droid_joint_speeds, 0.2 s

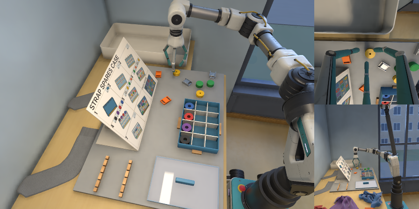R joints 99 76 -77 83 -92 101 37, 549 -497 63, 0 0 -100, -87 50 0, 51, tips 0 -32 200, 28 16 200, -27 16 199. Torso joints 201. Base. Camera 464 353 816, 14 -60 -79, -98 -18 -3

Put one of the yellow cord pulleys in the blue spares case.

[-0.12, 0.03, -0.04, 0.04, 0.00, -0.15, 0.01, 0.70, 0.000, 0.000, 0.000, 0.000, 0.000, 0.000, 0.000, 0.000, 0.000, 0.000, 0.000, 0.000, 0.00]
